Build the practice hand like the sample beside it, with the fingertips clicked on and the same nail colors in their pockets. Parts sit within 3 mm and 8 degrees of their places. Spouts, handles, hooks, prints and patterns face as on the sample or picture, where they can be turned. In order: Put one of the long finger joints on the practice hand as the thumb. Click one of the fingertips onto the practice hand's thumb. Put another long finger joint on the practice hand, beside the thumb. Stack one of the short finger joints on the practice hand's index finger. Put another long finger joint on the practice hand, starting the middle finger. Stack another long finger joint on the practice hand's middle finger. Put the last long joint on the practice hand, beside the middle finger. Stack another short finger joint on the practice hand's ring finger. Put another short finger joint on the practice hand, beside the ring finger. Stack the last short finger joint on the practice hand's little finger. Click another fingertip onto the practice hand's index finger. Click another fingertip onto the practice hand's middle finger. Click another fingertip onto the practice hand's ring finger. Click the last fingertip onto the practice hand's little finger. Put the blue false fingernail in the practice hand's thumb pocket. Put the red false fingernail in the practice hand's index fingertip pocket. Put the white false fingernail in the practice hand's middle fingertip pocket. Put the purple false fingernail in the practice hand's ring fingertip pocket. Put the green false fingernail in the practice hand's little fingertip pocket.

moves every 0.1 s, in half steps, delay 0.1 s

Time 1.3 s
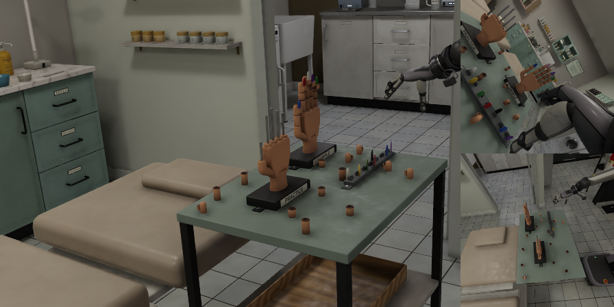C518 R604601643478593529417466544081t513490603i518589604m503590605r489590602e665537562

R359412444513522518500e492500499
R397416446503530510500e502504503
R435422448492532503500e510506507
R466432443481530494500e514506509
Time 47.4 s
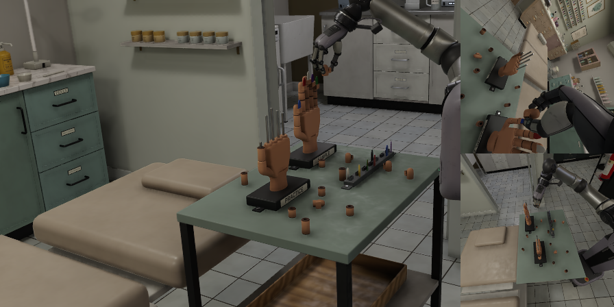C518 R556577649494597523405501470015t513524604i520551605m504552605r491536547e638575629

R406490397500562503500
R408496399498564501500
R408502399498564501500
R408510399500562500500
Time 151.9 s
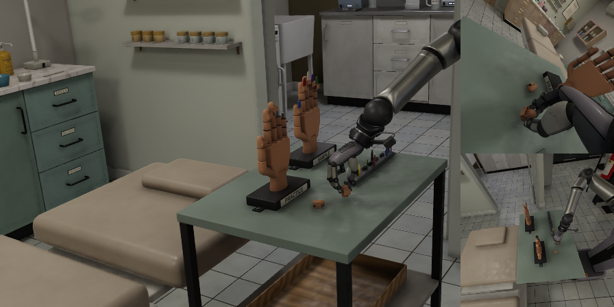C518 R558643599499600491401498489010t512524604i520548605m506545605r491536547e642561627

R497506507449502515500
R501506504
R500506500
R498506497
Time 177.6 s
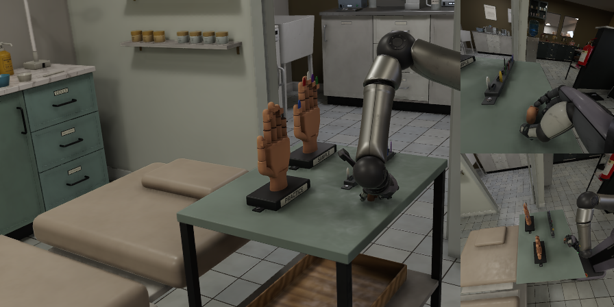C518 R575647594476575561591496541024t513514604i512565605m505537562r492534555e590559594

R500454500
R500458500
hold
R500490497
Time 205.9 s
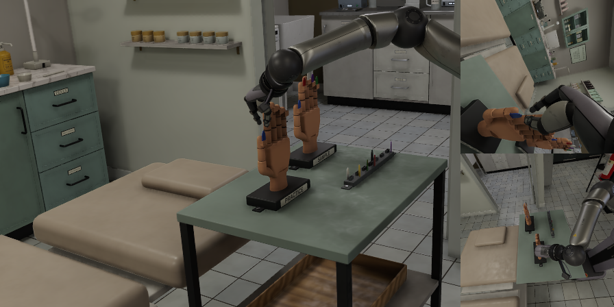C518 R511593596515592537431483571005t513526605i514551607m505537555r492536549e593545585

R554434500496498501500r500499504
R587476514492498503500m500500502r500499504
R608512531491496504500i499500500m500500502r500499503
R620536547488496504500t499500500e611474590
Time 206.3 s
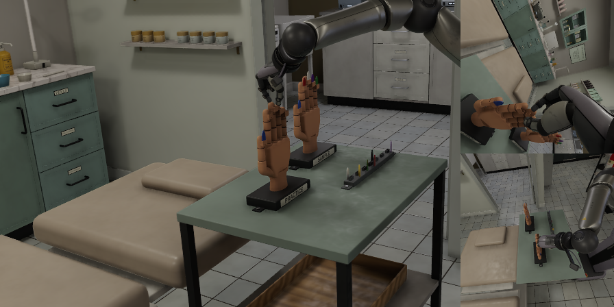C518 R520583597513593534431484570007t513526605i513553605m505537559r492534554e601538589

R620546557486494505500m500500502e614492593
R614550563484494504500e618508592
R612552567484494504500e621522586
R609554569484494504500m500500501e623536579
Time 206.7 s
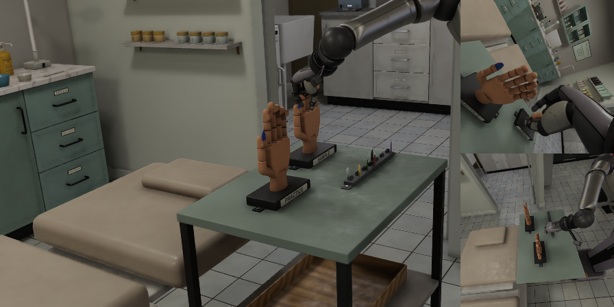C518 R540591608509596527429487569007t512526605i513553605m505537561r492534555e621535604

R606554572484494504500e627550574
R603554574484492504500e630564564
R599556576484492504500e633576555
R599560576484494504500e629590543
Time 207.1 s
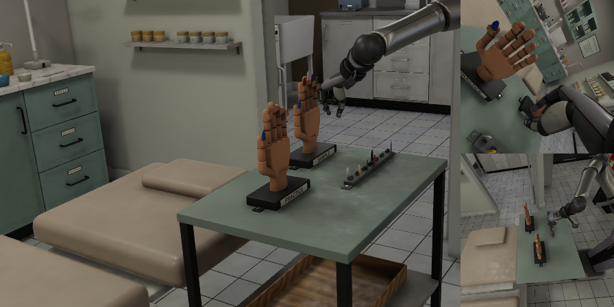C518 R559600620505598518426492567007t512525605i513553605m505537562r492534555e643543618

R597564576485494503500e627602532
R593570574485494503500e620614520
R589576572485494503500
R581586568487494502500
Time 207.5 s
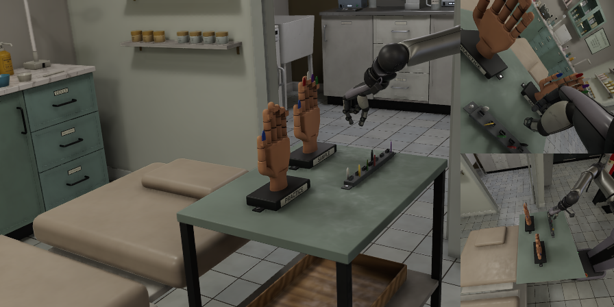C518 R573610632502600509424496565007t512525605i513553605m505537562r492534555e665560624

R572594559488496501500
R554600545491496501500
R535598529494498502500
R518582514
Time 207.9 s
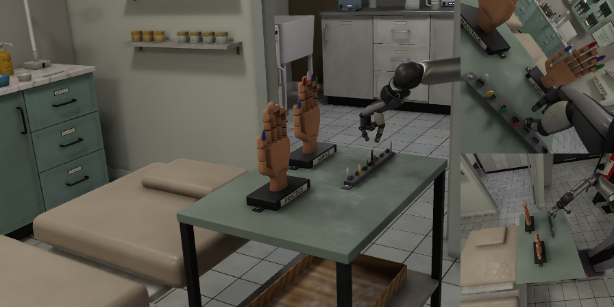C518 R587628644500600501422500562007t512525605i513553605m505537562r492534555e679579623

R506562505
R500536500500500500500
hold
hold
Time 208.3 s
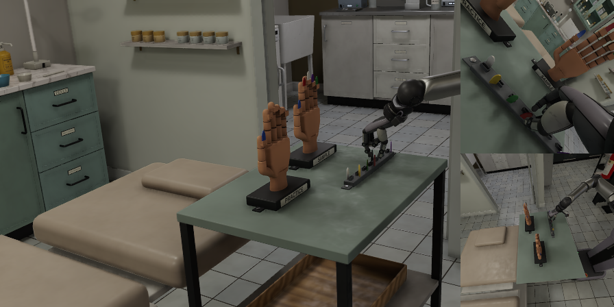C518 R588638645500600500422500562007t512525605i513553605m505537562r492534555e681582622

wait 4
R496498498
hold
hold
hold
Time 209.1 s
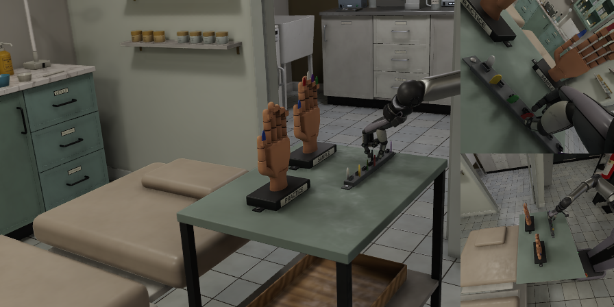C518 R588638645500600500421500562007t512525605i513553605m505537562r492534555e680582622

R500500500t500505500i500496500
R500502500
Rt500505500i500495500
Rt500505500i500495500
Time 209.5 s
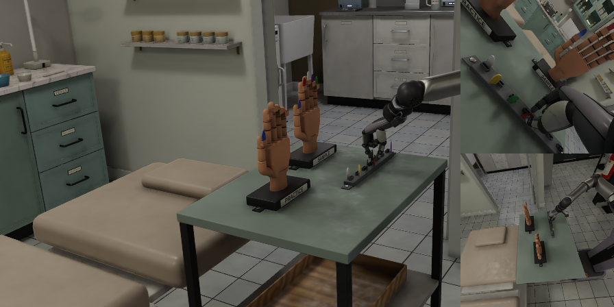C518 R588639645500600500421500562002t512529605i513550605m505537562r492534555e680582622

Rt500505500i500495500
Rt500505500i501495500
Rt500503500
R499496498t501505498i501494498
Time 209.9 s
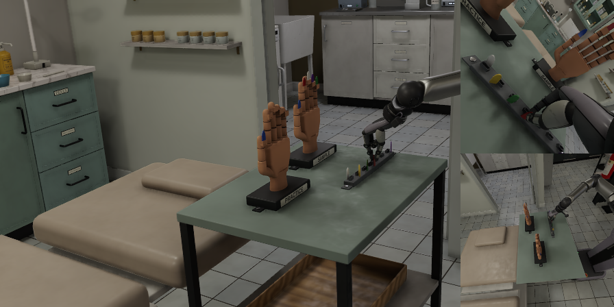C518 R588639645500600500422500562000t512534605i514546606m505537562r492534555e680582622

R500478497t501509496i501490496m500500497r500500498
R498456497t501510496
R490426493t501511496i502490496r500500497
R478404486500502500500m500500497
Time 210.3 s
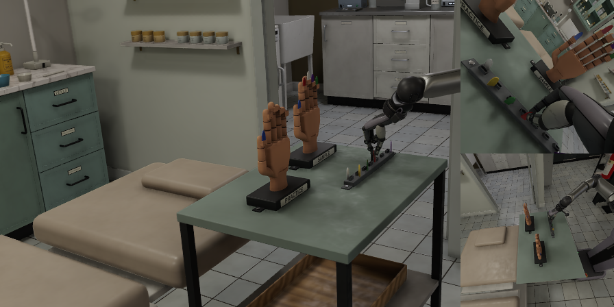C518 R588635645500600500422500562000t512534604i514544605m505537559r492534553e681582622

R461392476501502502500r500500498
R447390467501504502500m500500497r500500498
R434398459502504503500
R423404454502504503500m500500498r500500498
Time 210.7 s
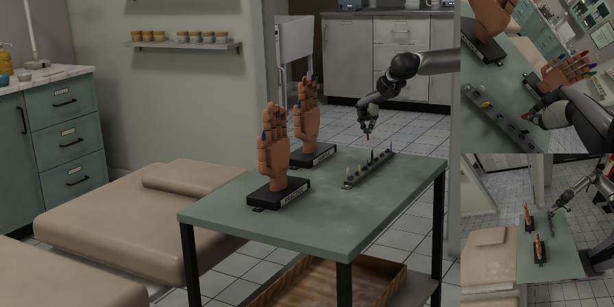C518 R581617641499600501423499563000t512535604i514544605m505537556r492534551e677574623

R417412449502504503500
R413416447502504503500m500500498r500500498
R409420445502504503500e411418485
R406424445502504503500e409428479
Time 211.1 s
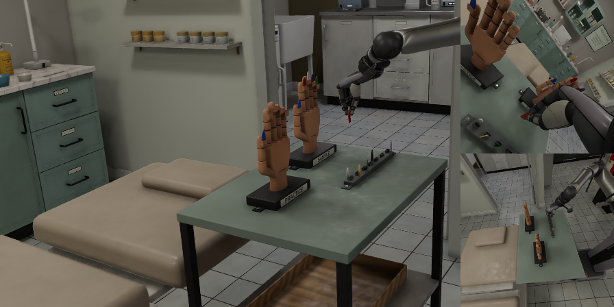C518 R567601633497600502424497565000t512535604i514544605m505537554r492534549e664556623

R405428443504504505500t502510496m500501499r500501499
R404434441504506505500
R401436441
R400440439502504503500
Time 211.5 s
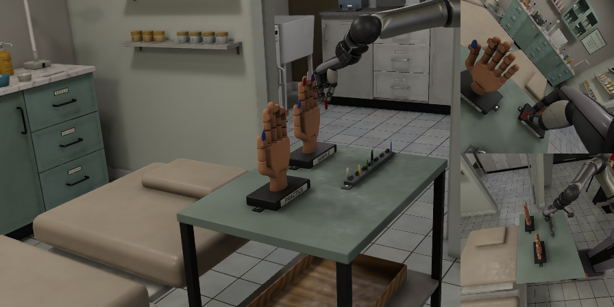C518 R551589623495600504426494567000t513535604i514544605m505538553r492535548e647544619

R397444439502504503500t502510497r500501499e400466454
R397448439504504505500e399476449
R396456437504504505500e397484446
R396464437e398492440
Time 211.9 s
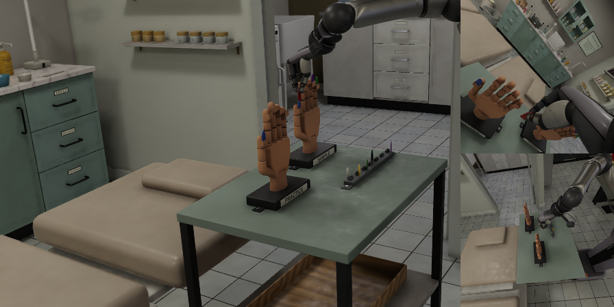C518 R535581614494600505428492569000t513534604i514544605m505538553r492536547e630537610

R406480442502502503500e409500445
R423500452e423508454
R451520469501502502500e451512473
R477530485
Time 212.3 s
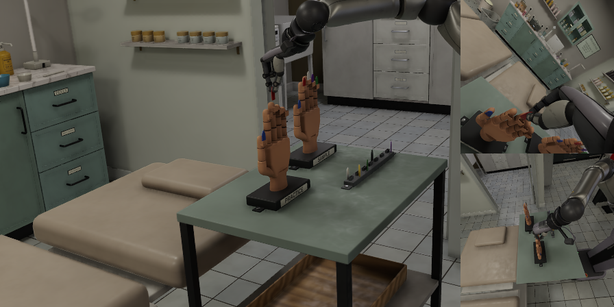C518 R517577604493600506429490570000t513535604i514544605m505538553r492536547e613536601

R494526495
R500514497501500502500
hold
hold
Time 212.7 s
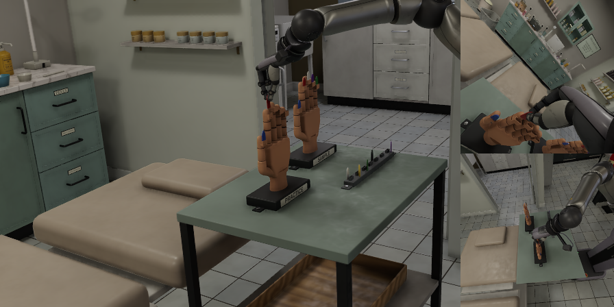C518 R516581603493599507429490570000t513535604i514544605m505538553r492536547e610538599

R502498499
hold
hold
R502498499
R503498498
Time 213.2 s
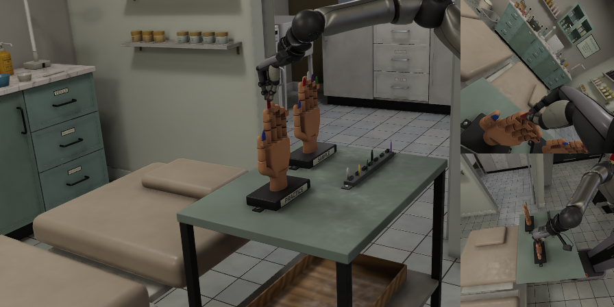C518 R516581603492599507430490570000t513535604i514544605m505538553r492536547e610538599

hold
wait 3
R500504500501498502500
R502508499502498503500
R502512499501498504500
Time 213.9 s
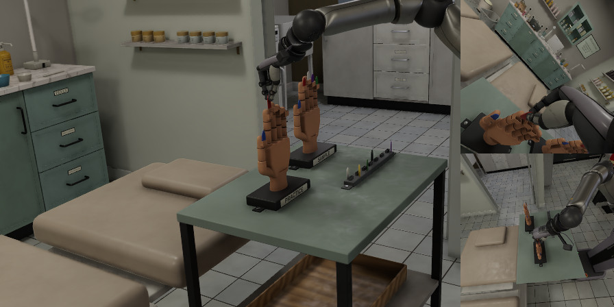C518 R516582603492599507429489570000t513535604i514544605m505538553r492536547e611538600

R502512499502496506500
R500514497
R500514497
R500514497
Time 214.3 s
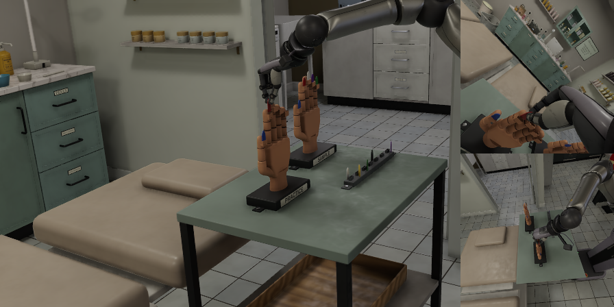C518 R516584603489599508428487569000t513535604i514544605m505538553r492536547e612538601

R500514497
R500514497
R500514497
R500516497500500500500
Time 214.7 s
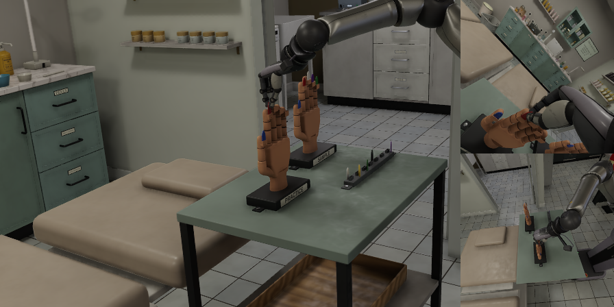C518 R516586603489599508428486568000t513535604i514544605m505538553r492536547e612538601

R500518497
R500518500
R499500498
R498498501
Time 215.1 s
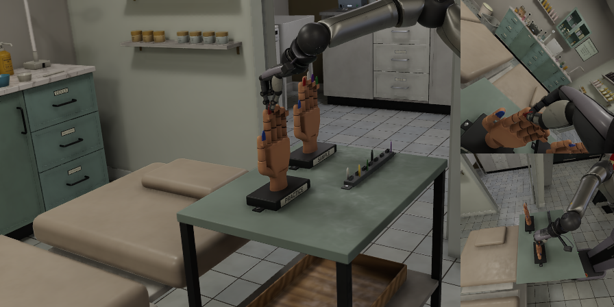C518 R516587603488599508428486568000t513535604i514544605m505538553r492536547e612538601

hold
hold
hold
hold
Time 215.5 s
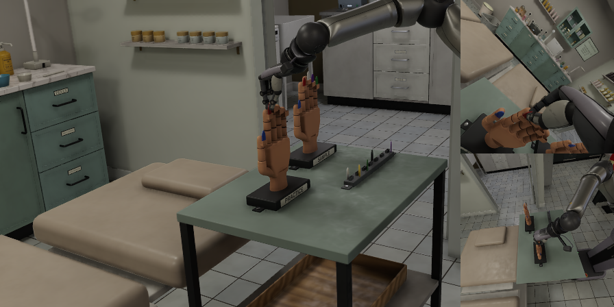C518 R516587603489599508428486568000t513535604i514545605m505538553r492536547e612538601

Rt502507498i501493498
R500498497t500502500i500498500
Rt500499500i500501500
R500494500t500498500i500502500
R502480499t500496499i500503499
